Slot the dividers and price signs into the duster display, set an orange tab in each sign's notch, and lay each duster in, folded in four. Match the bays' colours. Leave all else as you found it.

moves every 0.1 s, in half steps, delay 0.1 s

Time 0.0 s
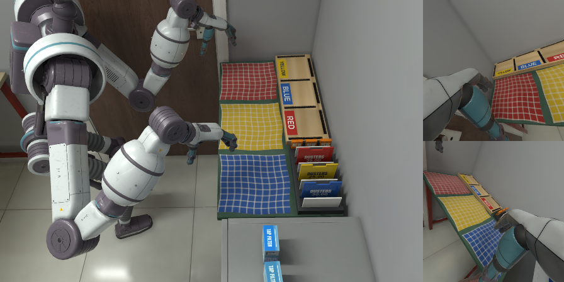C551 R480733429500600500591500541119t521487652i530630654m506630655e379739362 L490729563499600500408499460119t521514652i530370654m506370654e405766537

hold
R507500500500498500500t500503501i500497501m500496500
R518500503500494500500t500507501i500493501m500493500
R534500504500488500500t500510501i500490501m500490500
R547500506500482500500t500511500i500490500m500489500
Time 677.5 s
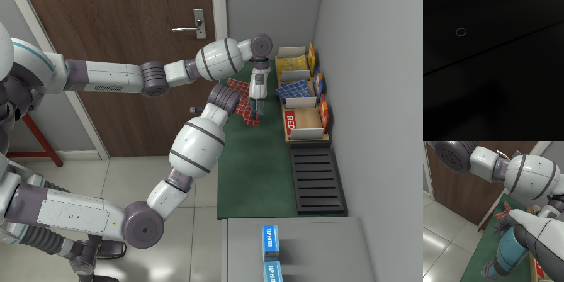C551 R490751469499599488504512599088t521503653i530612655m506612654e430735369 L526764511500599513504487599088t522496653i529388655m506387654e425732522

Re469540564
Re468536566
Re467530567
Re467524570
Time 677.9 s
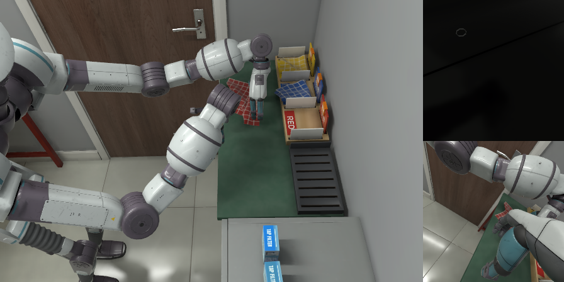C551 R490751469499599488504512599088t521503653i530612655m506612654e422745382 L526764511500599513504487599088t522496653i529388655m506387654e425732522

R499502502e472518561
R500502510e490504532 L499502502
R502504518e507492505
R505506528e517482493 L498502503501500498500
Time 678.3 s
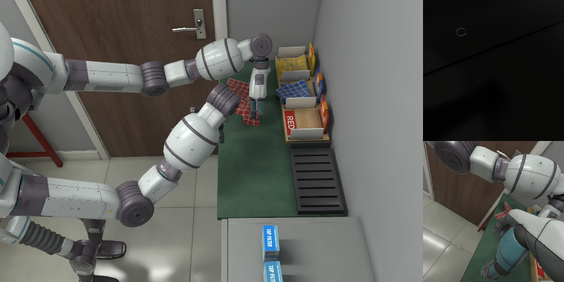C551 R490751470499599488504512599088t521503653i530612655m506612654e417749393 L525764511500599513504487599088t521496653i529388655m506387654e425732522

R505508538498500499500e520476492 L498502503
R504510547e522474496 L497506505
R503512554e522472501 L497508505
R505514555e522470503 L496508502
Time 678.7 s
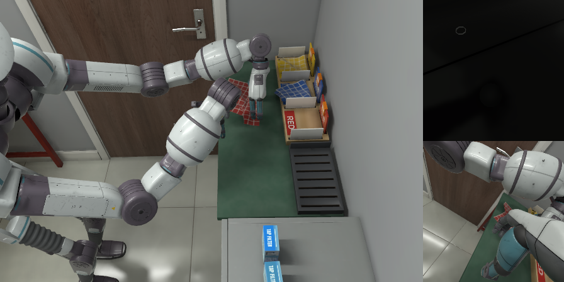C551 R491753478499599486504514599088t521503653i530612655m506612654e421744392 L525765511501599514504486599088t521496653i529388655m506387654e424732523

R506512553e523468506 L499506502
R505512552e520468509 L499508502
R503514554e519468511 L499508502
R505516555e518466513 L499506502
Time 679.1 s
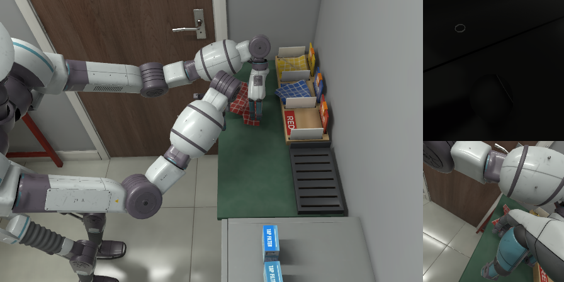C551 R492756489499599485504515599088t521503653i530612655m506612654e426736394 L525767512501599514504486599088t522496653i529388655m506387654e423733523

R506520551e516468516 L497506500
R507524549e514468518 L499506502
R506528546e508476523 L499508502
R505530545e497488535 L499508502
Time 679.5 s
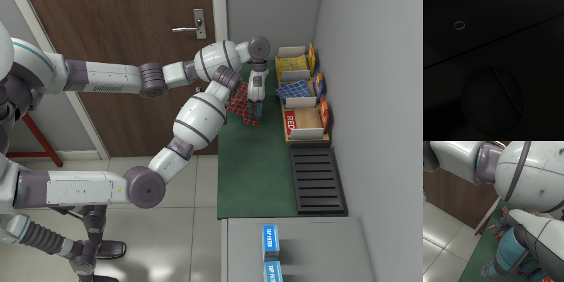C551 R493760501499599485504515599088t521503653i530612655m506612654e429729397 L524768512501599514504486599088t521496653i529388655m506387654e422734523

R504532542e497488532 L500508500e496498512
R504532532e506484516 L500508500e496494517
R503530520e508484503 L500506500e497494515
R501524508e508490496 L500504500500502500500
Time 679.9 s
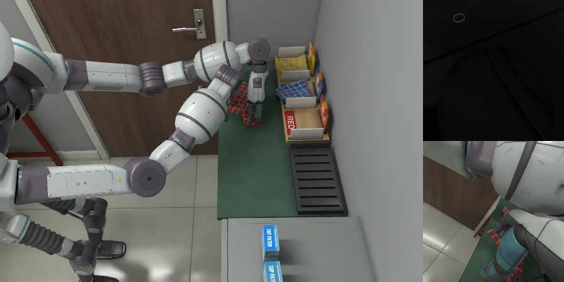C551 R494767509499599486504514599088t521503653i530612655m506612654e430725403 L524770513501599514504486599088t522496653i529388655m506387654e422733525

R502520501e505496493
R500510500
R500502500500500500500
hold
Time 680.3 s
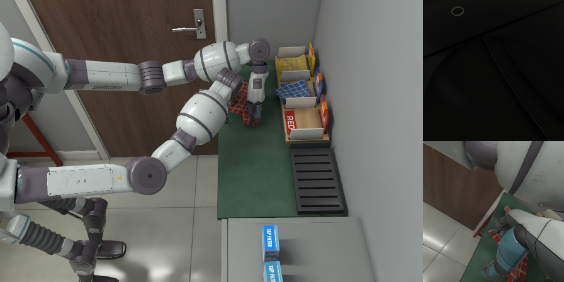C551 R494771510500599486504514599088t521503653i530612655m506612654e431723403 L524770513501599514505486599088t522496653i529388655m506387654e422733526

hold
hold
R500502500 L500502500
hold
R500504500 L500502500
